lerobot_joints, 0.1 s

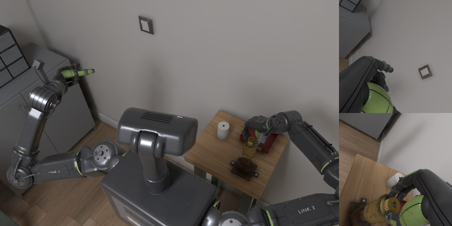R joints 106 48 -104 105 113 -51 -22, 461 -111 227, 1 0 -100, 31 95 0, 21, tips 15 29 124, 24 65 125, 6 65 125, -10 43 56, -22 42 51. L joints 115 130 -47 135 -89 80 -58, 230 485 507, 96 -23 -18, -18 -95 27, 72, tips 15 12 123, 15 -105 124, 6 -43 74, -10 -40 66, -21 -39 60. Torso joints 444. Base. Camera -241 -273 1146, 52 42 -74, 57 -82 -7
{"right_j1.pos": 106.3, "right_j2.pos": 48.2, "right_j3.pos": -103.9, "right_j4.pos": 104.9, "right_j5.pos": 112.8, "right_j6.pos": -50.7, "right_j7.pos": -22.2, "right_grip.pos": 22, "right_thumb_x.pos": 15.2, "right_thumb_y.pos": 28.6, "right_thumb_z.pos": 124.1, "right_index_x.pos": 24.3, "right_index_y.pos": 64.7, "right_index_z.pos": 125.3, "right_middle_x.pos": 5.7, "right_middle_y.pos": 65.3, "right_middle_z.pos": 124.9, "right_ring_x.pos": -10.3, "right_ring_y.pos": 43.1, "right_ring_z.pos": 55.5, "right_little_x.pos": -21.9, "right_little_y.pos": 41.9, "right_little_z.pos": 50.5, "left_j1.pos": 114.5, "left_j2.pos": 129.7, "left_j3.pos": -46.7, "left_j4.pos": 134.7, "left_j5.pos": -89.2, "left_j6.pos": 80.0, "left_j7.pos": -58.3, "left_grip.pos": 75, "left_thumb_x.pos": 15.1, "left_thumb_y.pos": 12.3, "left_thumb_z.pos": 123.0, "left_index_x.pos": 15.1, "left_index_y.pos": -105.4, "left_index_z.pos": 123.7, "left_middle_x.pos": 6.0, "left_middle_y.pos": -43.2, "left_middle_z.pos": 74.1, "left_ring_x.pos": -9.7, "left_ring_y.pos": -40.3, "left_ring_z.pos": 66.1, "left_little_x.pos": -21.1, "left_little_y.pos": -38.6, "left_little_z.pos": 59.6, "t1.pos": 443.7, "forward.pos": 0.0, "left.pos": 0.0, "turn_left.pos": 0.0}

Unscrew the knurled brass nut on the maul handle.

{"right_j1.pos": 99.5, "right_j2.pos": 43.7, "right_j3.pos": -96.0, "right_j4.pos": 93.8, "right_j5.pos": 124.9, "right_j6.pos": -65.0, "right_j7.pos": -52.1, "right_grip.pos": 7, "right_thumb_x.pos": 15.7, "right_thumb_y.pos": 47.6, "right_thumb_z.pos": 118.1, "right_index_x.pos": 22.2, "right_index_y.pos": 54.6, "right_index_z.pos": 122.3, "right_middle_x.pos": 5.5, "right_middle_y.pos": 57.0, "right_middle_z.pos": 121.3, "right_ring_x.pos": -10.1, "right_ring_y.pos": 42.6, "right_ring_z.pos": 55.6, "right_little_x.pos": -21.5, "right_little_y.pos": 41.8, "right_little_z.pos": 50.5, "left_j1.pos": 114.6, "left_j2.pos": 129.7, "left_j3.pos": -46.7, "left_j4.pos": 134.7, "left_j5.pos": -89.2, "left_j6.pos": 80.0, "left_j7.pos": -58.3, "left_grip.pos": 75, "left_thumb_x.pos": 15.0, "left_thumb_y.pos": 12.0, "left_thumb_z.pos": 123.1, "left_index_x.pos": 15.5, "left_index_y.pos": -105.7, "left_index_z.pos": 124.2, "left_middle_x.pos": 6.1, "left_middle_y.pos": -43.2, "left_middle_z.pos": 74.0, "left_ring_x.pos": -9.5, "left_ring_y.pos": -40.5, "left_ring_z.pos": 66.7, "left_little_x.pos": -20.9, "left_little_y.pos": -38.6, "left_little_z.pos": 59.4, "t1.pos": 443.6, "forward.pos": 0.0, "left.pos": 0.1, "turn_left.pos": 0.0}
